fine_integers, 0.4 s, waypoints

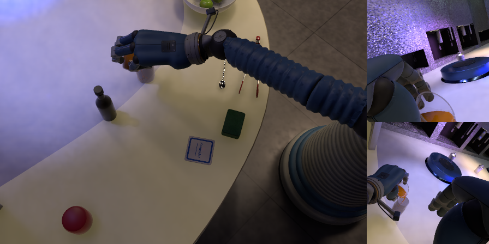R 767 -202 445, 0 0 -100, 100 0 0, 154, tips 26 -17 196, 37 167 199, 7 168 200, -22 168 194. L 1064 -54 211, 53 -21 -82, -85 -20 -49, 67, tips 26 -27 198, 42 -122 200, 12 -118 199, -19 -69 90. Camera 894 572 1115, 0 -41 -91, -100 -4 1
76665,-20161,44454,-22198,-22212,25,15360,2631,-1732,19637,3711,16702,19851,696,16783,19960,-2207,16840,19372,106383,-5353,21104,-21332,18529,-8285,6728,2648,-2681,19816,4200,-12228,19993,1150,-11770,19930,-1863,-6859,8958

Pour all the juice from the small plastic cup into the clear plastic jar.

76660,-20069,44468,-22206,-22219,20,15360,2630,-1731,19637,3712,16702,19851,695,16783,19960,-2208,16840,19372,106738,-5656,21217,-19599,19150,-7490,5341,2802,-3486,19760,4168,-11784,19957,1138,-11306,19824,-1861,-6863,8949
